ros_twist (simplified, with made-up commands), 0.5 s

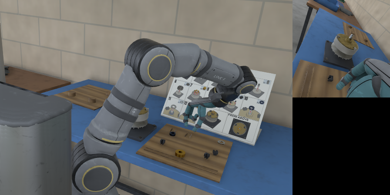R 394 -124 121, -21 12 -97, 46 89 1, 14, tips 13 20 104, 13 57 105, 5 36 62. Base. Camera -340 -296 456, 86 40 -32, 45 -89 9

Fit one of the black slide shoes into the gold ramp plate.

twist: {linear: {x: 0.041, y: 0.120, z: -0.083}, angular: {x: -0.09, y: -0.28, z: 0.57}}
gripper: {position: 0.015}
thumb: {thumb_x: 0.000, thumb_y: 0.002, thumb_z: 0.001}
index: {index_x: 0.001, index_y: 0.000, index_z: 0.001}
middle: {middle_x: 0.000, middle_y: -0.001, middle_z: 0.001}
cmd_vel: {linear: {x: 0.000, y: 0.000}, angular: {z: 0.000}}
